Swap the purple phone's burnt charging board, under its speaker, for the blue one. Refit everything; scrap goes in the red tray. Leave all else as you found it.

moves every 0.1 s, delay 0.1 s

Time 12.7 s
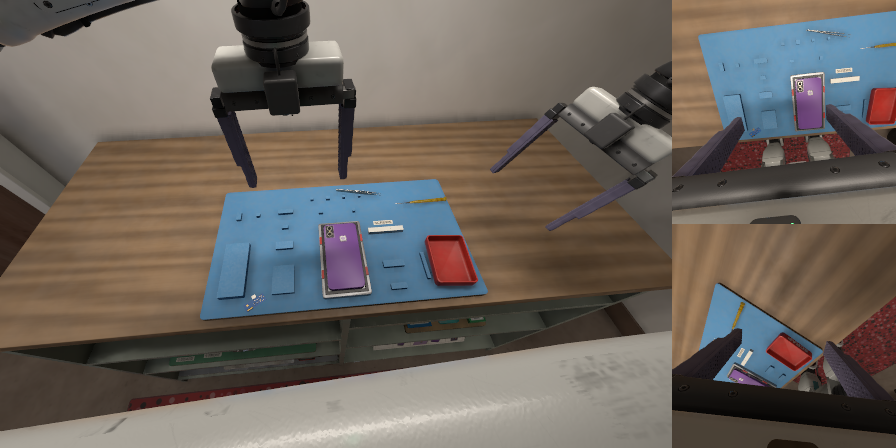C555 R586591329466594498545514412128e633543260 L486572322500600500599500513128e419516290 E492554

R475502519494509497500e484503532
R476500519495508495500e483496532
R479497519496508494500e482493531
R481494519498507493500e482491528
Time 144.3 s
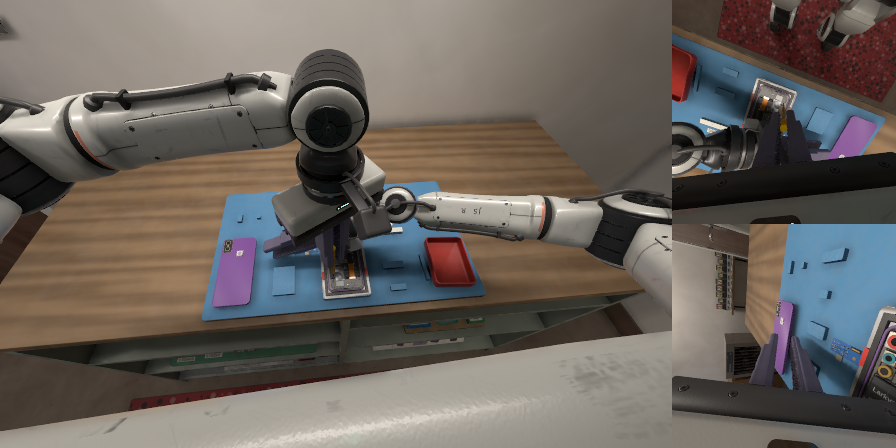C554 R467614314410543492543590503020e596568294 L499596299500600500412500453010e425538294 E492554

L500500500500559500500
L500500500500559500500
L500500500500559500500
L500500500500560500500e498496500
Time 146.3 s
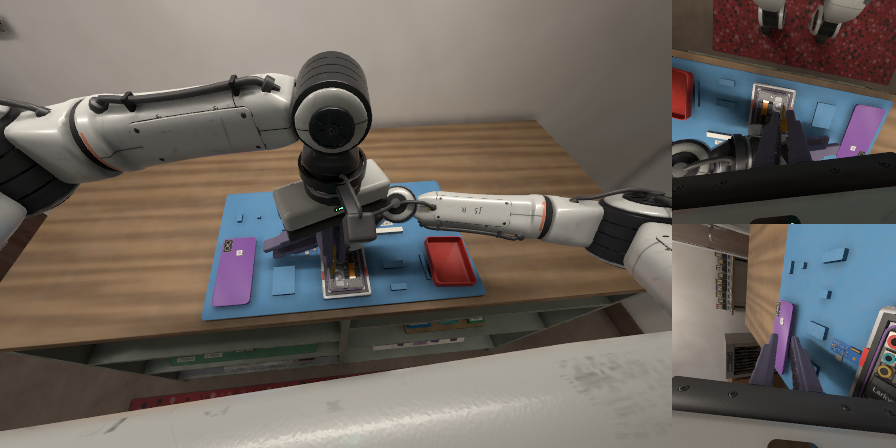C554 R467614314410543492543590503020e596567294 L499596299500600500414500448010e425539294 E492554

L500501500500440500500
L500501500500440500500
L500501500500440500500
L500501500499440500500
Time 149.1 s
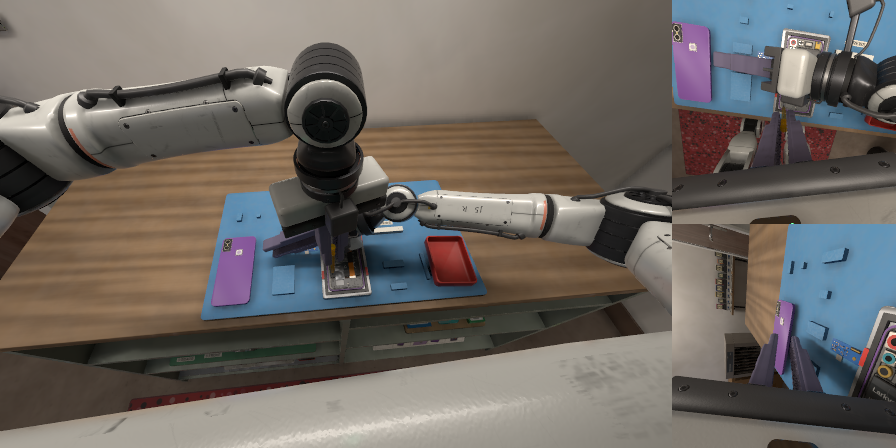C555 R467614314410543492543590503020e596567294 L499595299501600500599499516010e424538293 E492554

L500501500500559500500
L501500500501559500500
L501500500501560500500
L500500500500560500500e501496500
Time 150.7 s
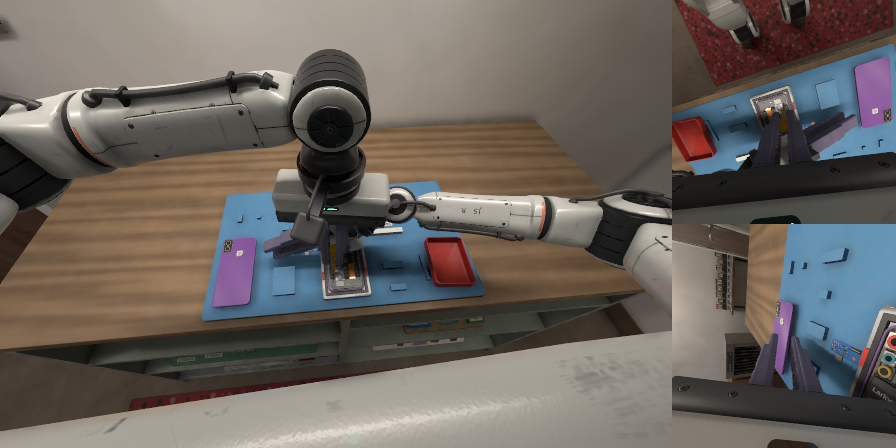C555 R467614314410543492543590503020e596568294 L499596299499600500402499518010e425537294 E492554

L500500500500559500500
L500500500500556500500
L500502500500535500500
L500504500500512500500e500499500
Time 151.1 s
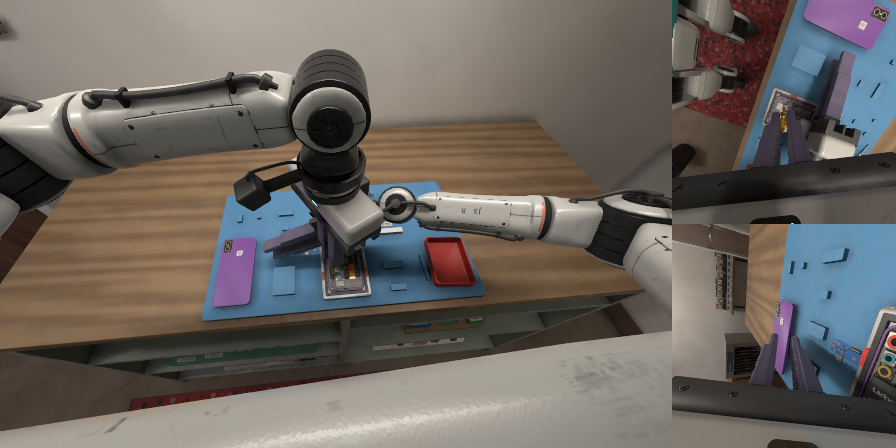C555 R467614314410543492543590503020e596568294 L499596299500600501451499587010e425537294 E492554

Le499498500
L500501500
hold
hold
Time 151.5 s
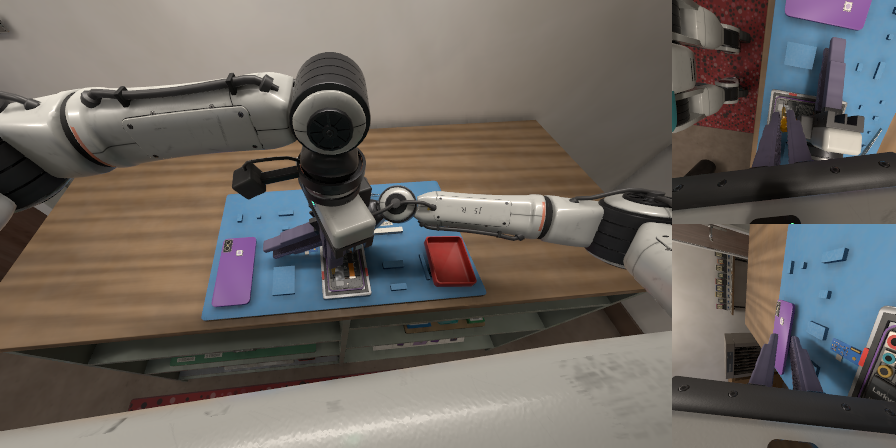C555 R467614314410543492543590503020e596567294 L499596299500600501460499592010e425537294 E492554

L500499500
L500497500
hold
L500500500
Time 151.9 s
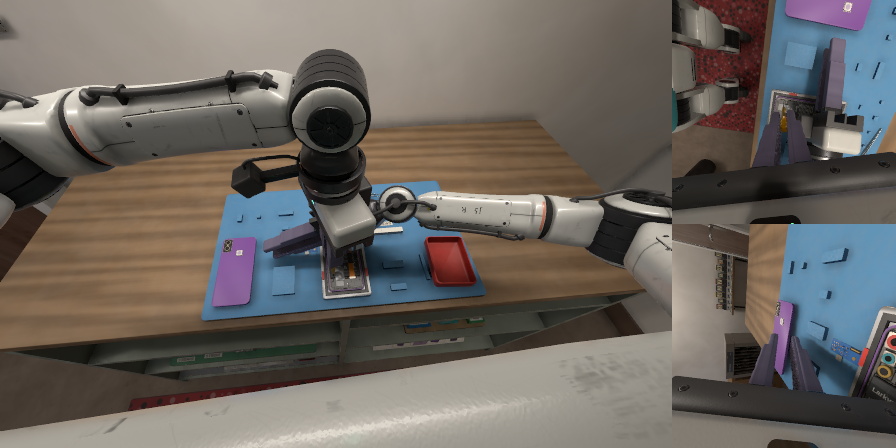C555 R467614314410543492543590503020e596567294 L499595299500600501460499592010e425536294 E492554

L500502500
L500503500
hold
L499501500
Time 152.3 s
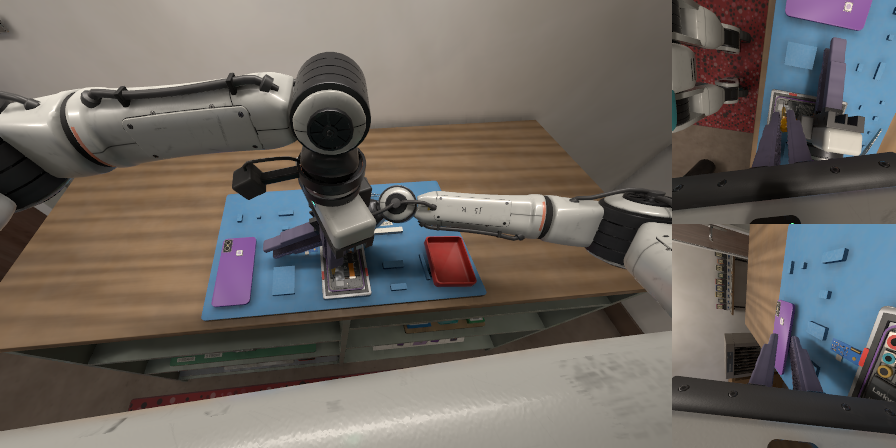C554 R467614314410543492543590503020e596567294 L499596299500600501460499592010e425537294 E492554

hold
hold
L500501500
hold
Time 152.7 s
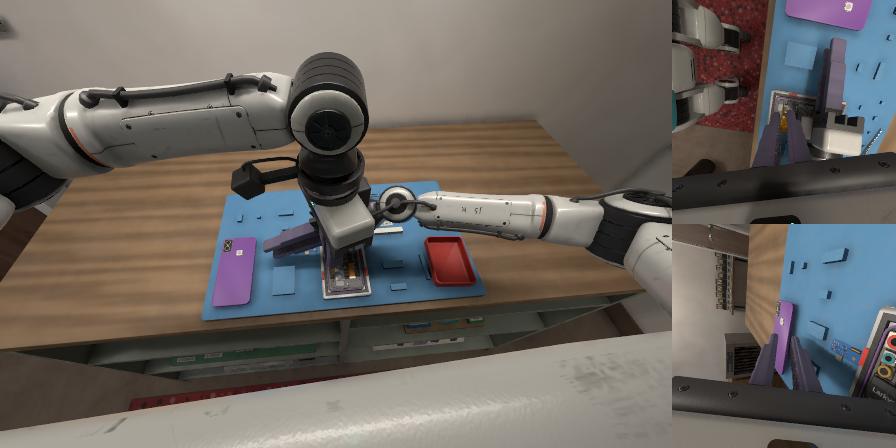C554 R467614314410543492543590503020e596567294 L499596299500600501460499592010e424537294 E492554

L500501500500496500500
L500501500499475500500
L500501500499453500500
L500501500500443500500
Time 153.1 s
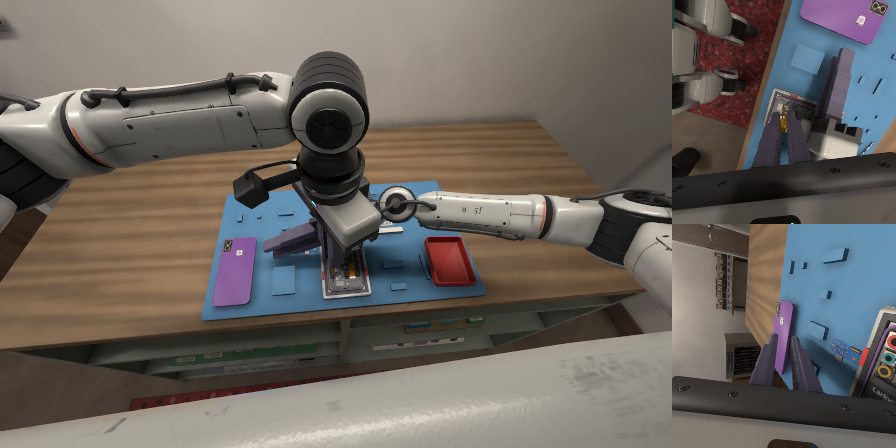C554 R467614314410543492543590503020e596567294 L499596299500600500438500579010e425537294 E492554

L500501499500440500500
L500501500500440500500e500500500
L500501500500441500500
L501501500500441500500
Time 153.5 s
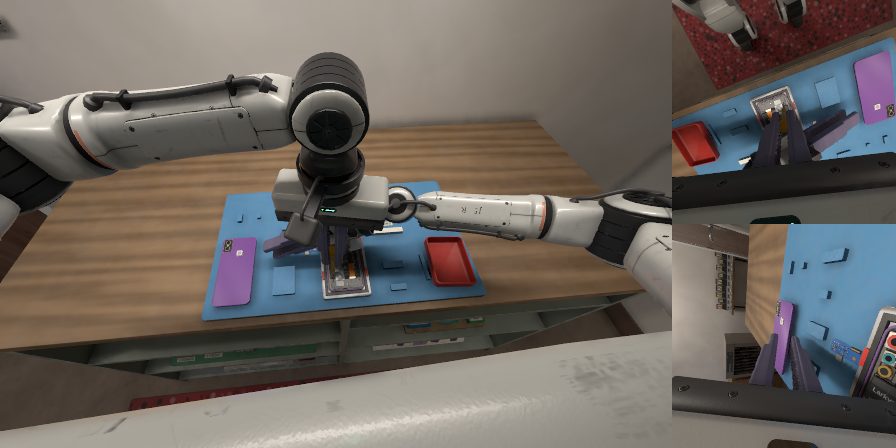C555 R467614314410543492543590503020e596568294 L499596299500600500400500501010e425538294 E492554

L501501500500441500500e499501500
L501501500500440500500
L500501500500440500500
L500501500500441499500
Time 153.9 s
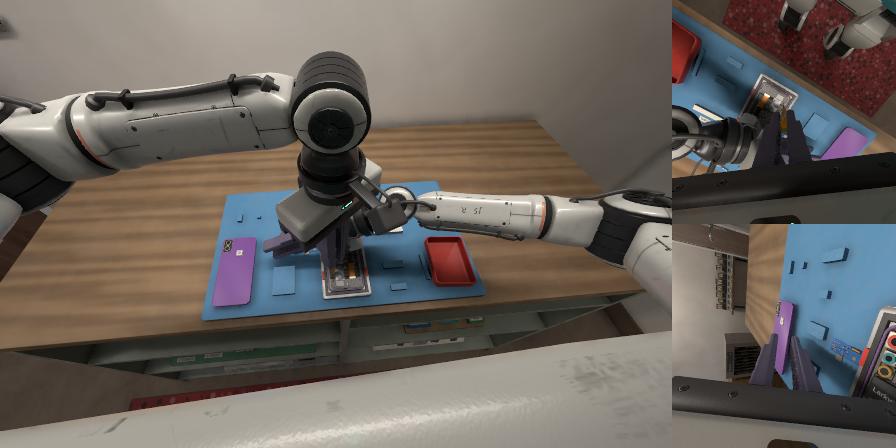C554 R467614314410543492543590503020e596568294 L499596299499600500446500416010e425538294 E492554

L500501500500441499500e498500499
L500501501500441500500
L500501501500441500500
L500500500500441500500
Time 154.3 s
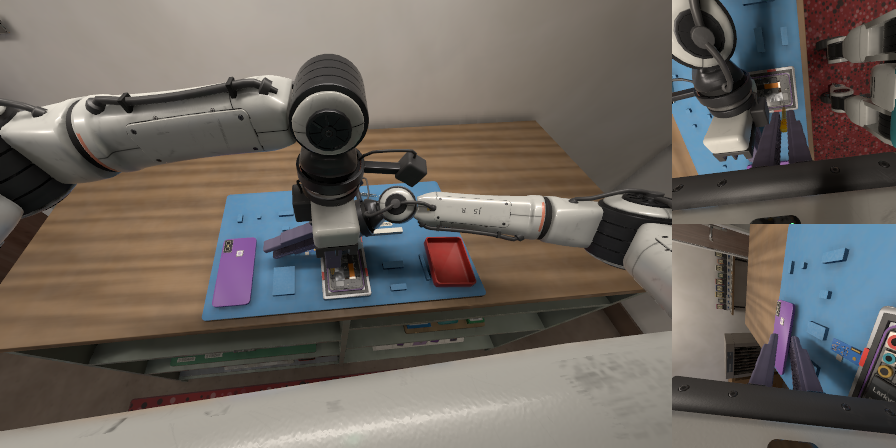C554 R467614314410543492543590503020e596568294 L499597299500600500521500402010e425539294 E492554

L500500500500440500500
L500500500500440500500e499500500
L500500500500441499500
L500500500500441499500
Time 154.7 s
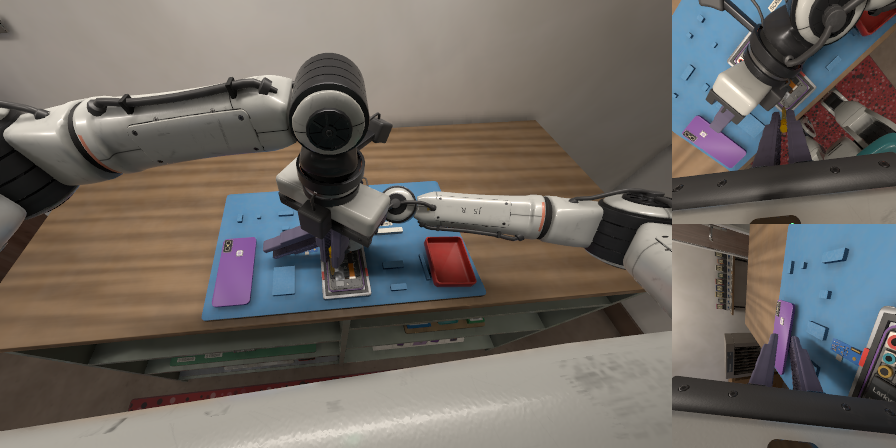C555 R467614314410543492543590503020e596567294 L499596299500600500590500456010e425539294 E492554

L500500500500441500500
L500500500500441500500
L500500500500441500500e500500500
L500501500499440500500
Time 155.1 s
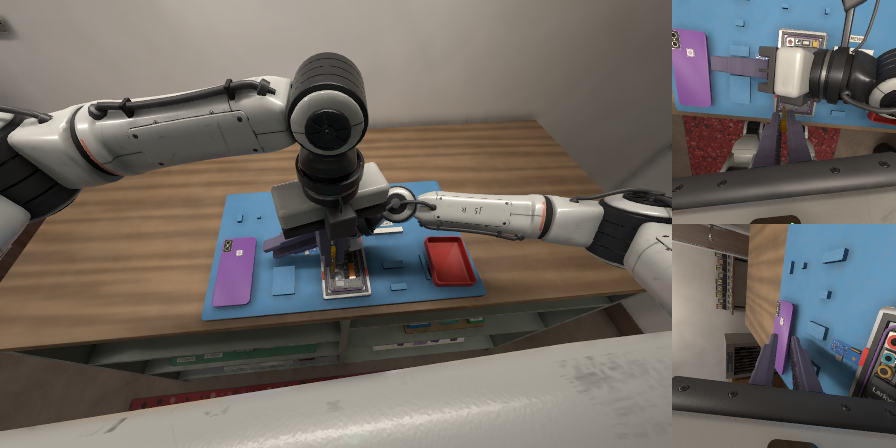C555 R467614314410543492543590503020e596567294 L499596299500600501590500543010e425540293 E492554

L500500500500444500500
L500500499500466500500
L500500499500488499500
L500500500
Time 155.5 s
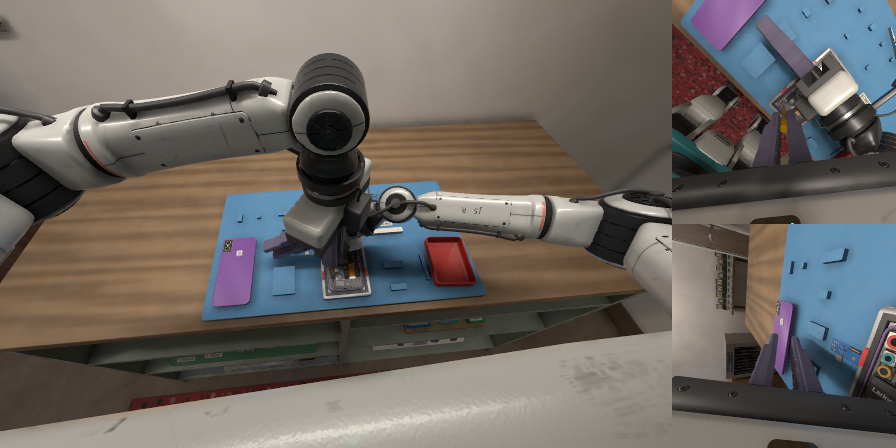C555 R467614314410543492543590503020e596568294 L499596299500600500547500588010e425541293 E492554

hold
hold
hold
R500500500500500500540 L500497500
R500500500500500500540 L500494500
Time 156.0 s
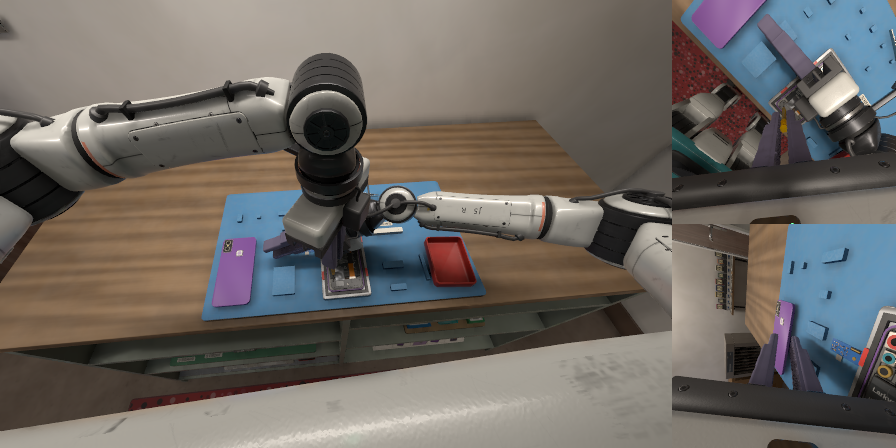C555 R467614314410543492543590503020e596568294 L499596299500600500546500589010e425541293 E492554

R500500500500500500540 L500493500
R500500500500500500540 L499492500500504501500
R500500500500500500539 L493492498500524501500e494491499
R502499500 L487493496500545500500e483482497
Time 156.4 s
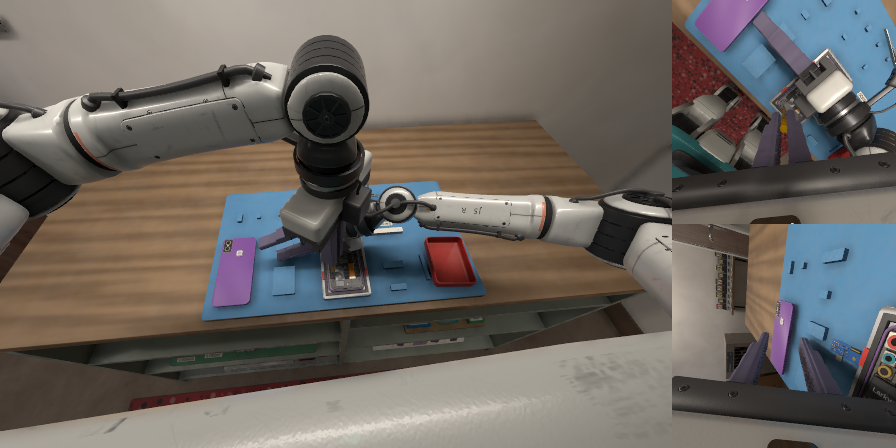C555 R467614314410543492543590503058e596568294 L498593299500600500553500585010e425540293 E492554

R508497500 L478495493500554500500e475485494
R518494499 L472496490500556500500e470495491
R532488498 L467498488499557500500
R544484498 L463502487499557501500
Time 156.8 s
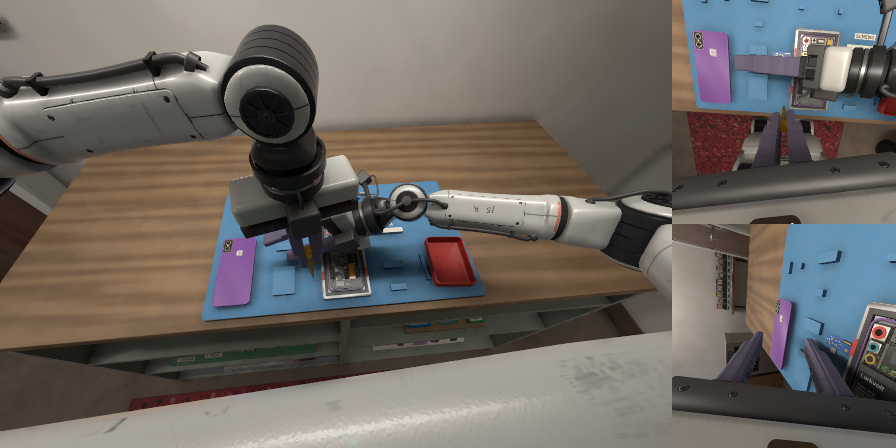C555 R473612313410543492543590504065e600566292 L488591296501600501598499520010e415534291 E492554

R546485497502501497500 L462505486500556501500
R540489495505502493500 L463508487500556501500
R525496495507503489500 L468512489500557501500
R512501495508504486500 L475515491500557501500
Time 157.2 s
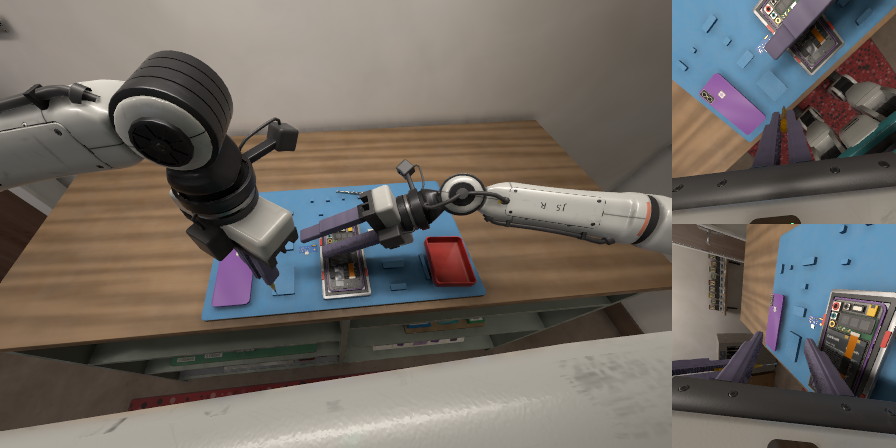C554 R492606312415552499552585508065e616555283 L470594289501600500572499431010e396539281 E492554

R506503494508505485500e499472511 L483516494500557501500e485506488
R506503495509505485500e496480510 L490515496500553500500e490504492
R507503495509505485500e494491509 L496513498500533500500
R507503496508505485500 L499512500
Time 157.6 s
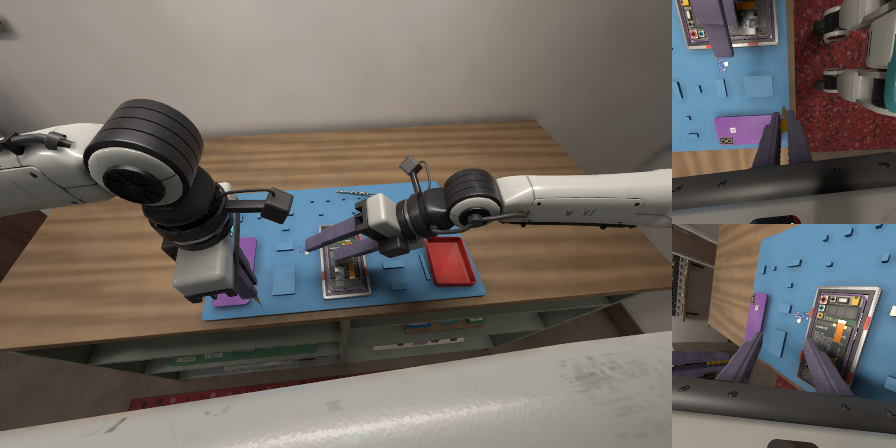C554 R494608309427568511569572513065e616547287 L465600287500600499513499401010e392541277 E492554

R507502497508505485500 L500507500
R508502496508505485500 L500505500500500500500
R508502496508505484500
R508502496508504484500
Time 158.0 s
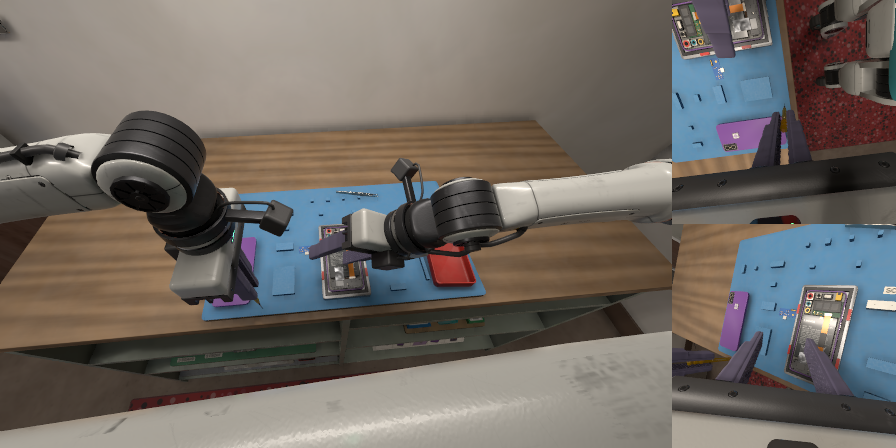C554 R498609307446580525584552515065e610547292 L465601288500600500508500400010e391542277 E492554

R508502496507504484500
R508502495507504484500
R508501495507504484500
R509501494506504483500
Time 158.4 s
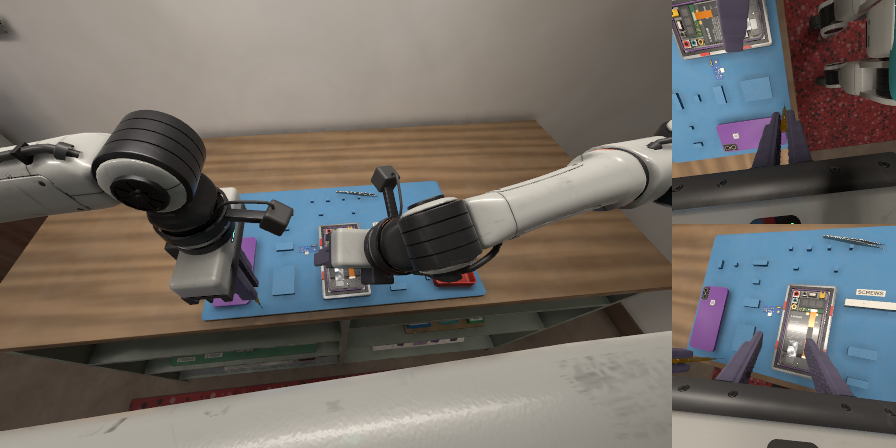C554 R501609305467587537595529515065e597546301 L465601288500600500508500400010e391542277 E492554

R509500495506504483500
R508500496506504485500
R507500497504503489500
R505499498502502492500
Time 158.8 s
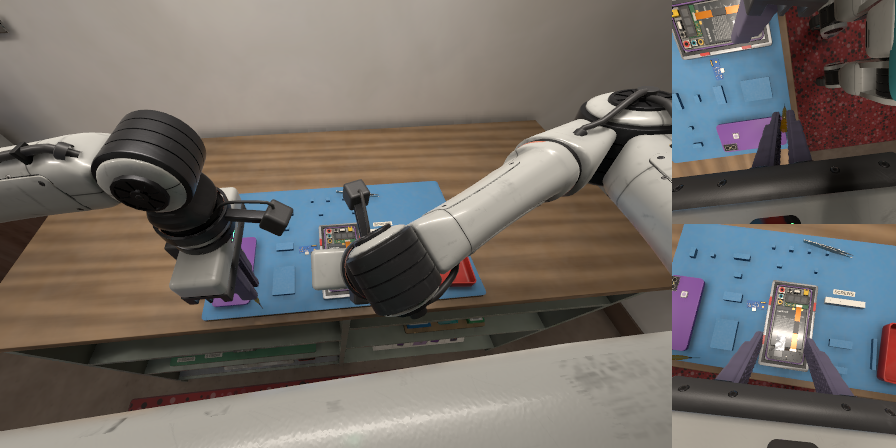C554 R505609303492588547599504510065e575544309 L465601288500600500508500400010e391542277 E492554

R502499499501501496500
R500500500
hold
hold
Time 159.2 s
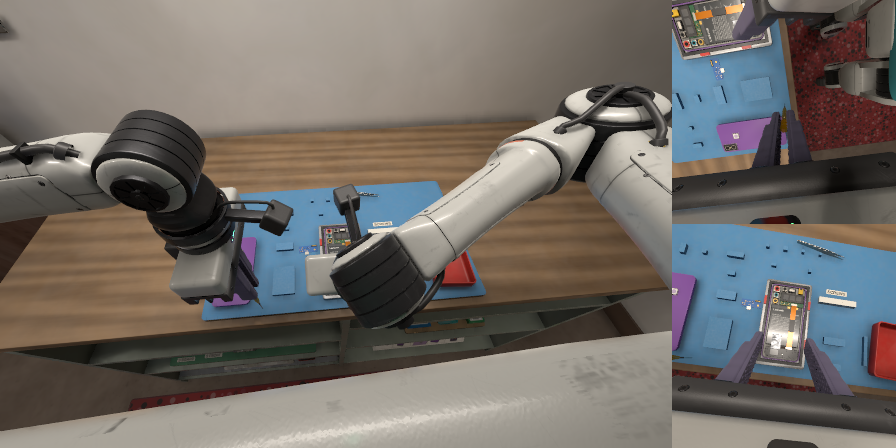C554 R506609302495588548600501509065e572543310 L465601288500600500508500400010e391542277 E492554

hold
hold
hold
R499501500
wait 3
R500508498
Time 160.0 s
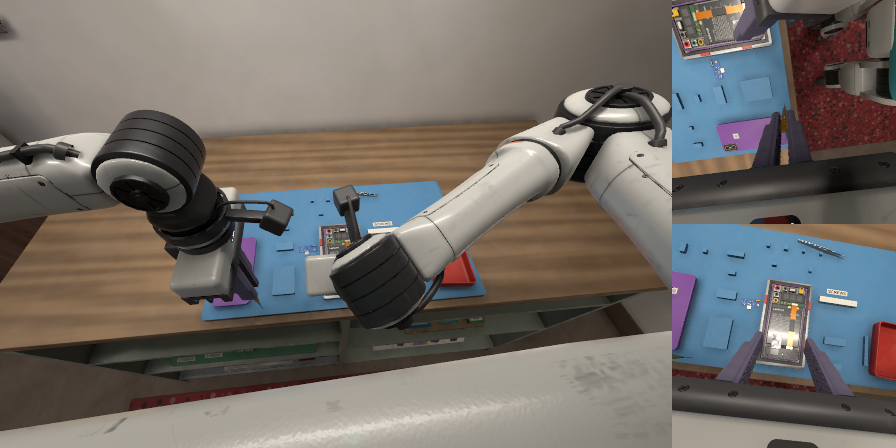C554 R505609302495588548600501509065e572543310 L465601288500600500508500400010e391542277 E492554

R500515495
R500519494500501499500
R500519495
R501517497
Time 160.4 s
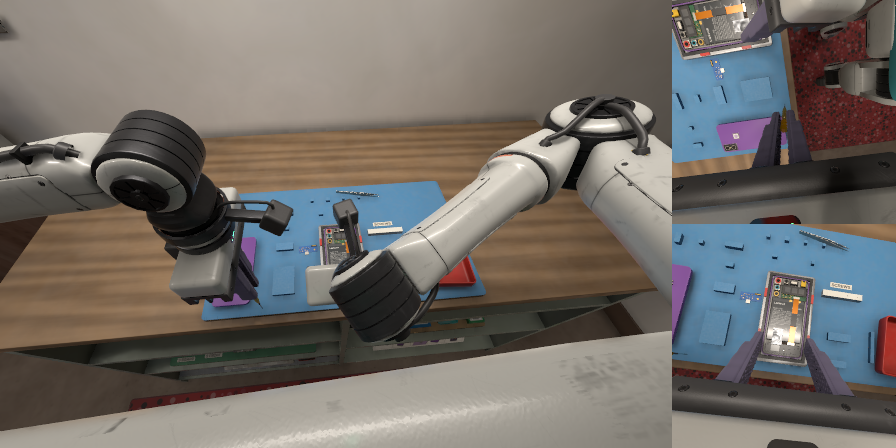C554 R505614301496588548600500509065e571547310 L465601288500600500508500400010e391542277 E492554

R501512499
R500507500
hold
hold
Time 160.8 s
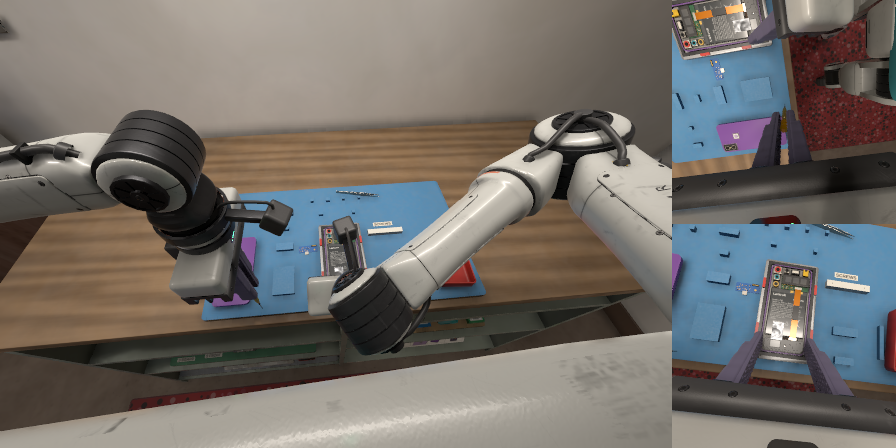C554 R506619300496588548600500508065e570550309 L465601288500600500508500400010e391542277 E492554

hold
R500501501500500500485
hold
hold
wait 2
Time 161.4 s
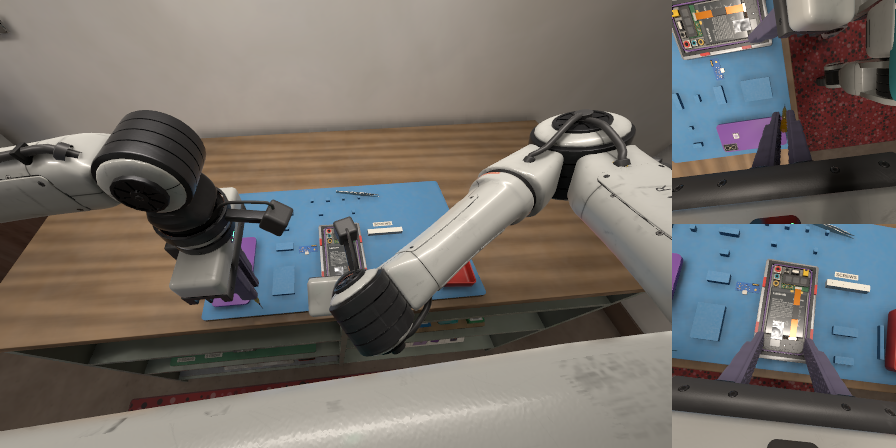C554 R506619300496588548600500508062e570550309 L465601288500600500508500400010e391542277 E492554

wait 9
R500499501
R500496501
R499495501
hold
hold
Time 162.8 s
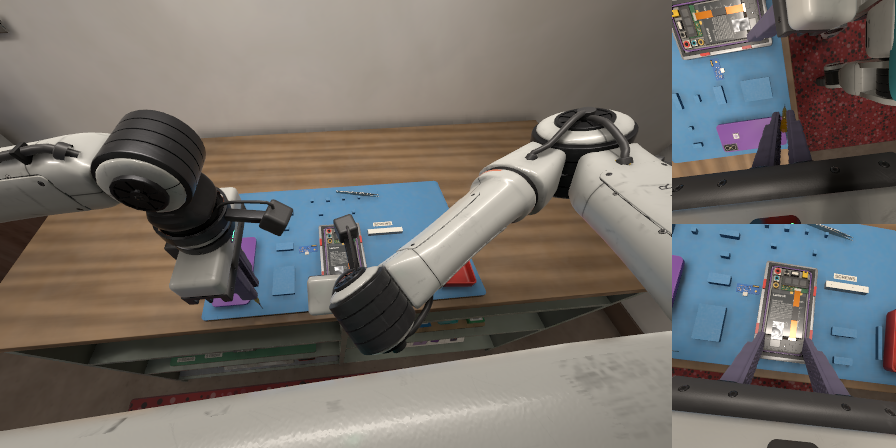C554 R506618300496588548600500508059e570549309 L465601288500600500508500400010e391542277 E492554

hold
R502492500
R506486502499499499500
R522491510
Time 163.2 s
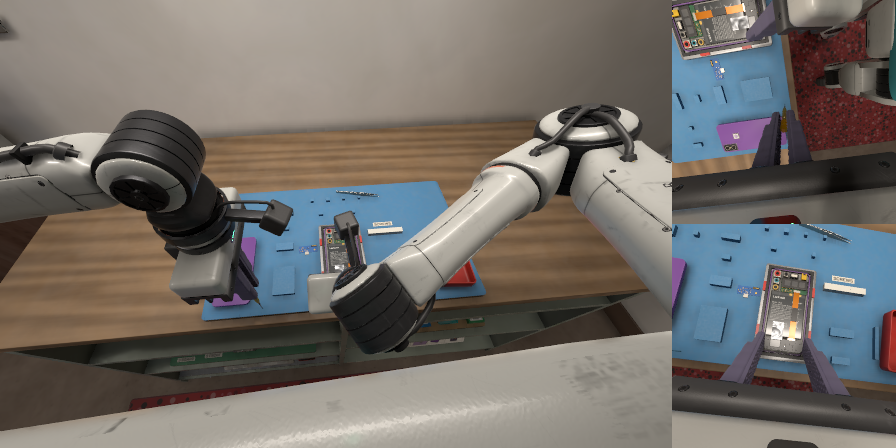C554 R507615300496588548600500509059e572547309 L465601288500600500508500400010e391542277 E492554

R539500518
R548504522 L500505499
R547505521
R535510515500501500500
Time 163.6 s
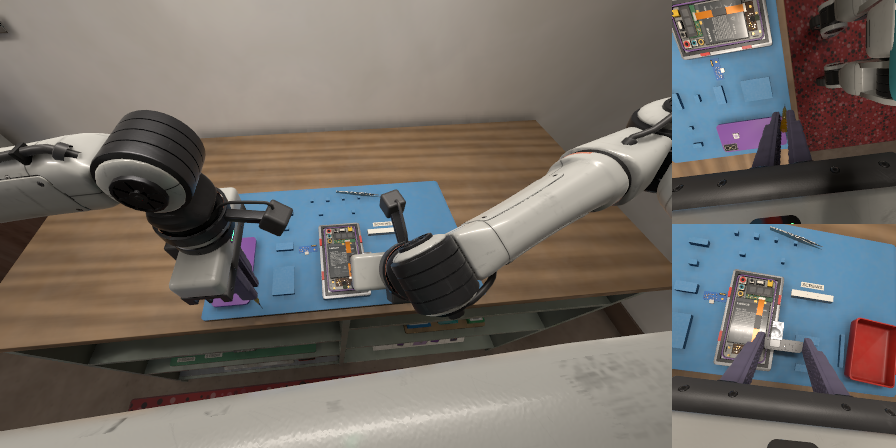C554 R523615307496588547600500509059e590543305 L465601288500600500508500400010e391542277 E492554

R520514509
R509515505
R502511502
R500506500
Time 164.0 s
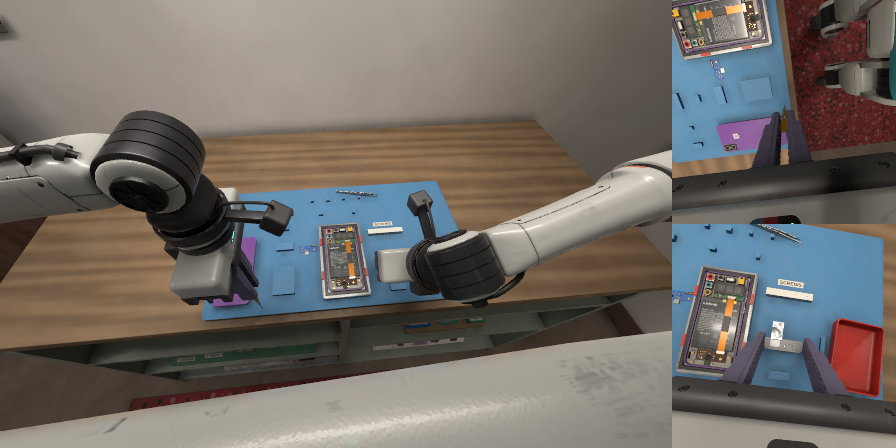C554 R531621311496588547600500509059e604543297 L465601288500600500508500400010e391542277 E492554

hold
hold
R500502500500500500510
R500502500500500500507
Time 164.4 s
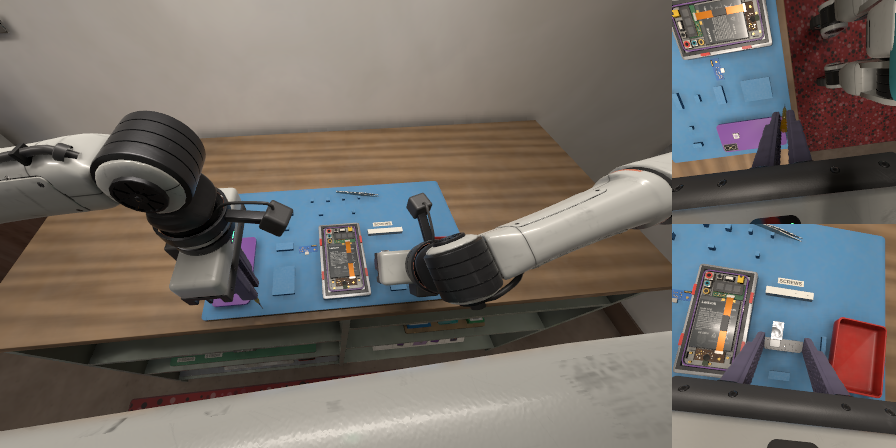C554 R531621311496588548600500509059e604543297 L465601288500600500508500400010e391542277 E492554

hold
hold
hold
hold
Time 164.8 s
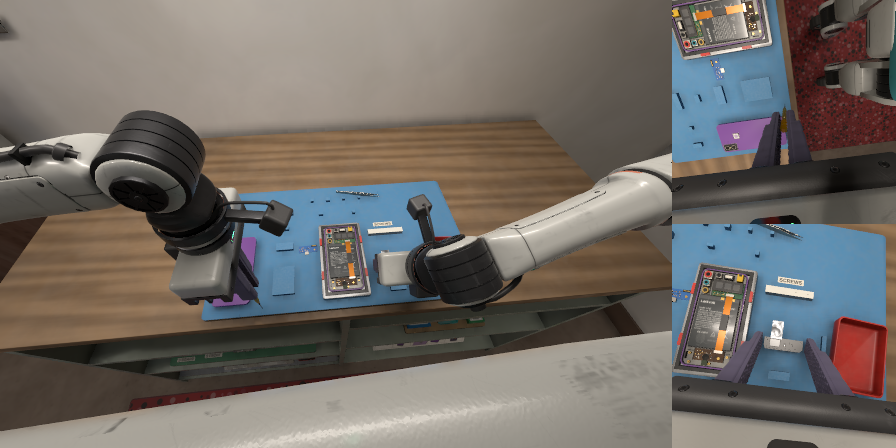C554 R531622310496588548600500509066e604544297 L465601288500600500508500400010e391542277 E492554

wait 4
R499496500
R499489500
R495485502497500499500
R487485503491500499500
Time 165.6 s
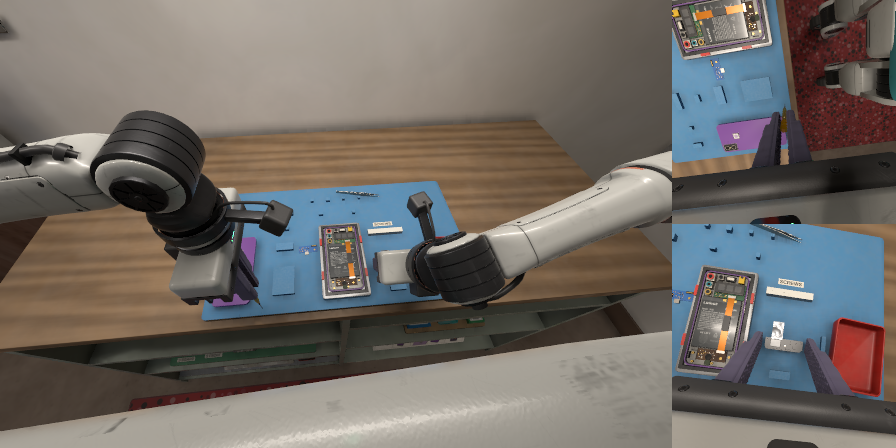C554 R531619310496588548600500509066e604543297 L465601288500600500508500400010e391542277 E492554

R479487505487500499500
R475491505485500499500
R474494505484500498500
R474495504483500498500
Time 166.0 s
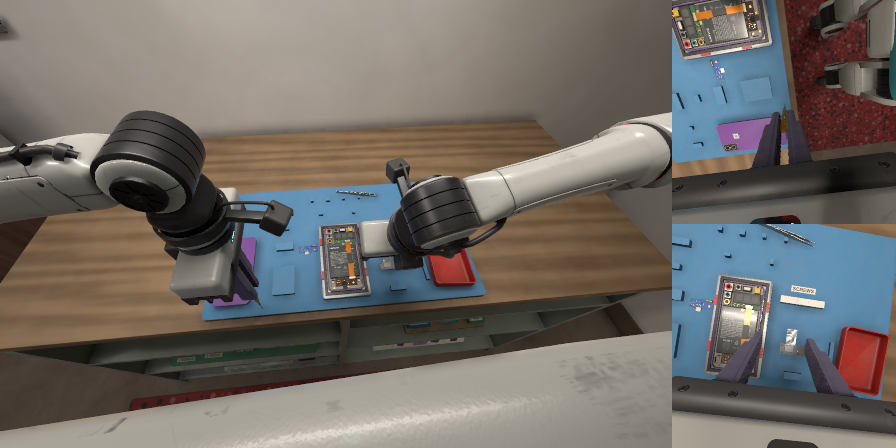C554 R523614312498595532600500509066e598537302 L465601288500600500508500400010e391542277 E492554

R474494504484500499500
R475494504485500500500
R480495503488500500500
R486497502492500499500
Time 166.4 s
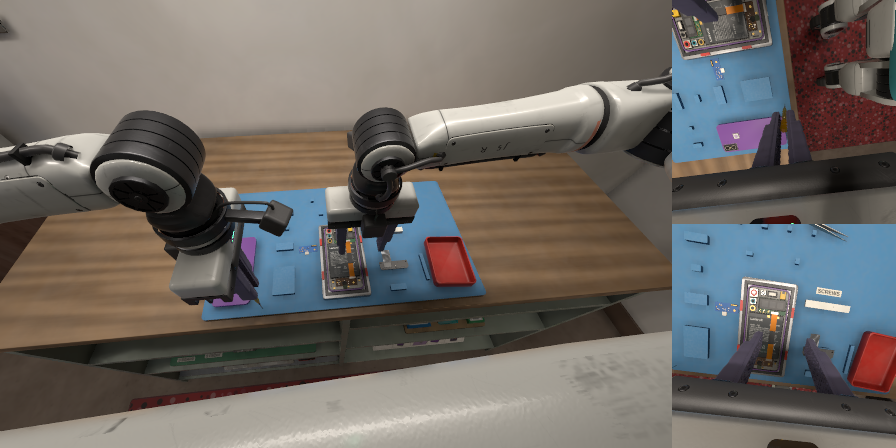C554 R512611314500600508600500509066e587535307 L465601288500600500508500400010e391542277 E492554

R492498502495500500500
hold
R500500500500500500500
hold
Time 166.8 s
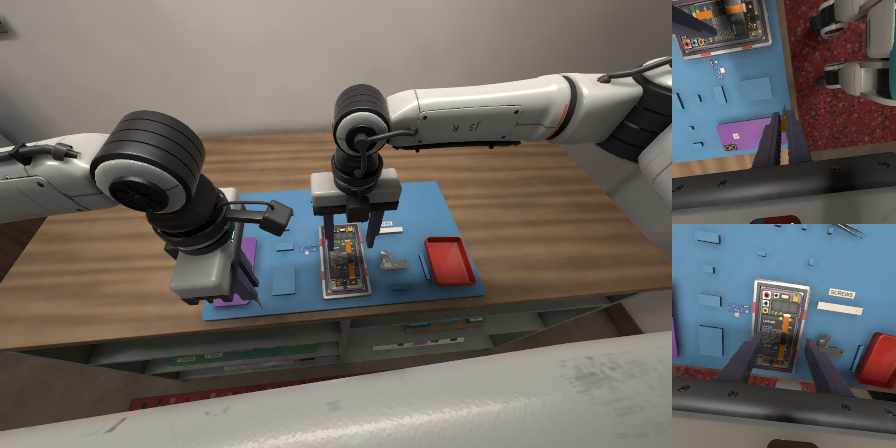C554 R508610315500600499600500509066e582536308 L465601288500600500508500400010e391542277 E492554

hold
R500501501
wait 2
R500507498500500500460e500500500
R500514496500500500460
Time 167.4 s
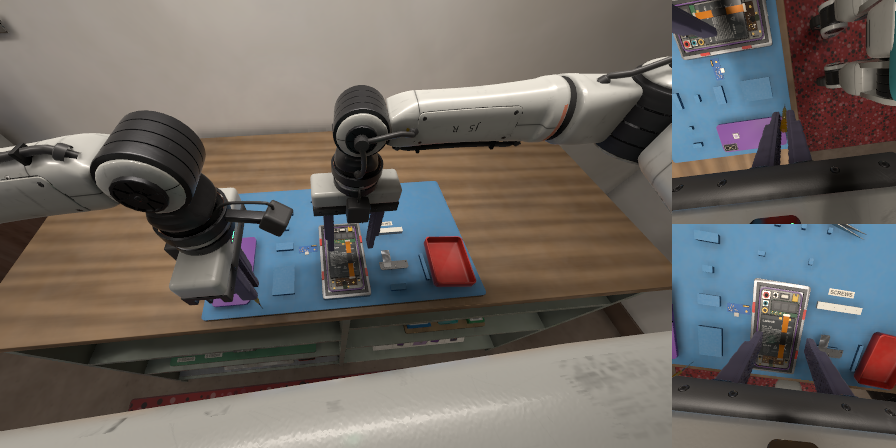C554 R508610315500600500600500509066e582536308 L465601288500600500508500400010e391542277 E492554

R500518495500500500460
R500519496
R501516498501499500465
R500512499
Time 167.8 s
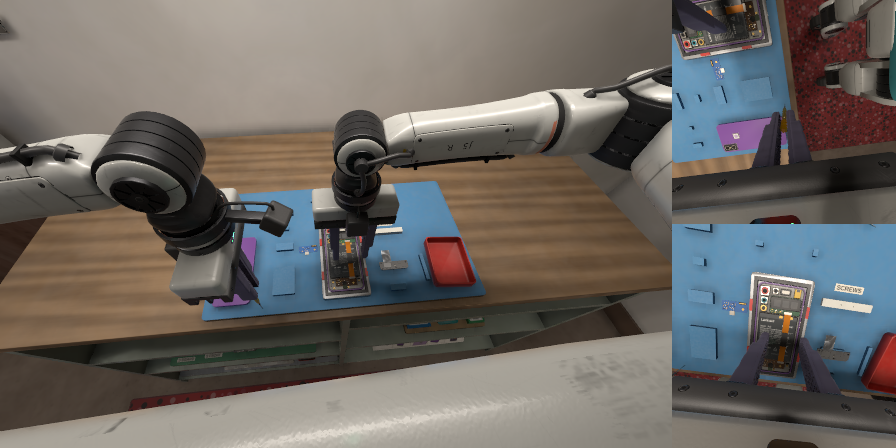C554 R508618313500600500600500509027e582539308 L465602288500600500508500400010e391542277 E492554

R500507500500500500500
hold
hold
hold
hold
